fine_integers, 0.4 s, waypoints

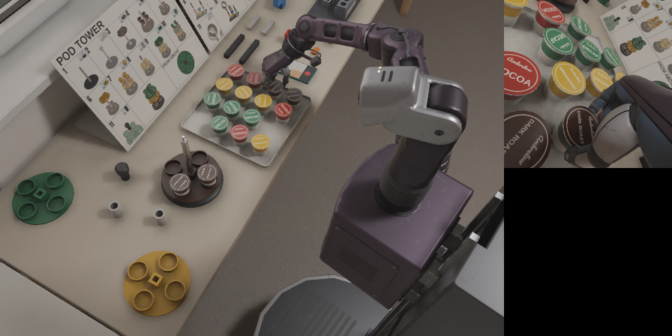R 540 -346 46, 0 0 -100, 58 81 0, 26, tips 13 11 104, 12 63 105, 5 37 61, -8 34 54, -18 33 49. Base. Camera -1 396 999, 36 -42 -83, -77 -64 0
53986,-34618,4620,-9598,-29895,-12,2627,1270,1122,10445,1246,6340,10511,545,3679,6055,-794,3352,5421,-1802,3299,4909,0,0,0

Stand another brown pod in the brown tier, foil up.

55035,-32755,11946,-9600,-29864,-7,986,1265,2372,10253,1347,5301,10344,545,3680,5622,-791,3349,5131,-1692,3299,4661,-8,18,-5
